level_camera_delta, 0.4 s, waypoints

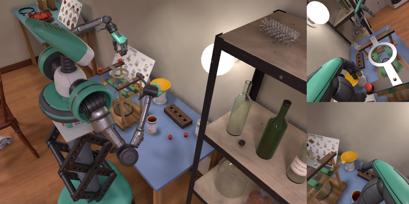R -28 950 1156, -42 82 39, 67 -1 74, 96, tips 15 -10 123, 23 100 126, 6 104 125, -10 40 66, -21 40 60. L -213 899 1513, -1 100 0, -80 -1 61, 36, tips 15 -21 124, 24 -72 125, 7 -73 125, -10 -40 66, -21 -40 59. Base. Camera 2045, 0 66 75, 100 -1 0

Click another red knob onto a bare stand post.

R545580495492481482466t500520501i501487499m500479500r500500500l500500500 L500500500500500500499t500501500i500501500m500500500r500500500l500500500 B500500500
